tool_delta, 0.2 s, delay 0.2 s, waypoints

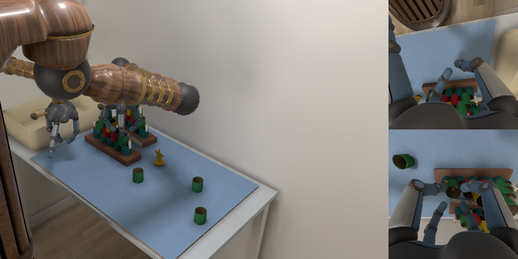R -257 860 1447, 0 100 0, -10 0 100, 56, tips 0 -38 178, 37 0 179, 0 37 179, -37 0 178. L -488 884 1366, 0 100 0, -100 0 6, 13, tips 0 16 179, 146 0 157, 0 -16 179, -146 0 157. Base. Camera 1021, 3 50 86, 100 -7 0

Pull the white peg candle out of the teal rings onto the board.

R500500515501500500501t500500500i500500500m500500500r501500500 L500500500500500500499t500499499i500500501m500500500r500500501 B500500500
